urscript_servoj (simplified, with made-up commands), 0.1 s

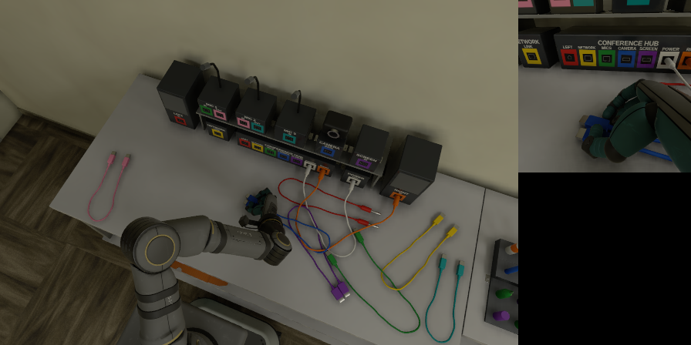R joints 141 -48 119 127 -56 -71 109, 497 16 4, 17 69 -70, 97 -23 0, 8, tips 19 25 89, 15 54 92, 6 37 62. Torso joints 496. Base. Camera 157 -150 1000, 39 17 -91, 37 -93 -1
servoj([2.4651, -0.8387, 2.0764, 2.2120, -0.9736, -1.2404, 1.9049])
rq_move(229)
set_thumb([0.019, 0.025, 0.089])
set_index([0.015, 0.054, 0.092])
set_middle([0.006, 0.037, 0.062])
set_torso([0.496])
set_base([0.000, 0.000, 0.0000])

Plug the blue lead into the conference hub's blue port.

servoj([2.4681, -0.8462, 2.0861, 2.2112, -0.9620, -1.2412, 1.8946])
rq_move(241)
set_thumb([0.014, 0.025, 0.091])
set_index([0.016, 0.049, 0.092])
